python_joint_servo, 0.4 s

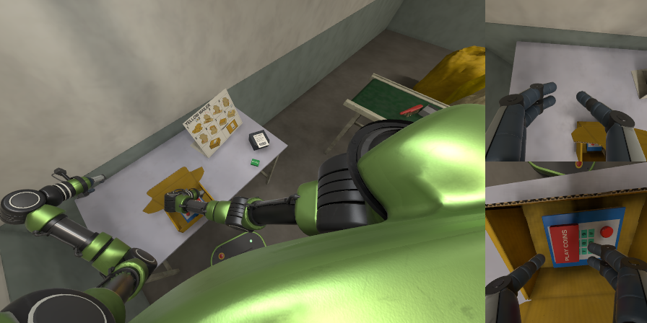R joints -50 24 49 -36 -92 -50, 452 110 75, 12 4 -99, -31 95 0, 63, tips 0 -41 145, 12 40 146, -12 40 146. L joints 35 15 108 51 -102 82, 579 429 370, 50 10 -86, 28 -96 5, 30, tips 0 24 146, 12 -23 146, -12 -23 146. Torso joints 797. Base. Camera 95 -25 1006, 45 -21 -87, -42 -91 0
right.servo_j([-0.878, 0.419, 0.861, -0.636, -1.602, -0.874])
right.gripper.move(0.063)
right.move_thumb(0.000, -0.041, 0.145)
right.move_index(0.012, 0.040, 0.146)
right.move_middle(-0.012, 0.040, 0.146)
left.servo_j([0.604, 0.260, 1.882, 0.893, -1.775, 1.425])
left.gripper.move(0.030)
left.move_thumb(0.000, 0.024, 0.146)
left.move_index(0.012, -0.023, 0.146)
left.move_middle(-0.012, -0.023, 0.146)
torso.move(0.797)
base.move(0.000, 0.000, 0.000)

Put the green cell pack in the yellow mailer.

right.servo_j([-0.788, 0.266, 1.281, -0.626, -1.720, -1.187])
right.gripper.move(0.071)
right.move_thumb(0.000, -0.045, 0.145)
right.move_index(0.012, 0.044, 0.146)
right.move_middle(-0.012, 0.044, 0.146)
left.servo_j([0.602, 0.260, 1.882, 0.892, -1.774, 1.425])
left.move_thumb(0.000, 0.025, 0.145)
left.move_middle(-0.012, -0.023, 0.147)
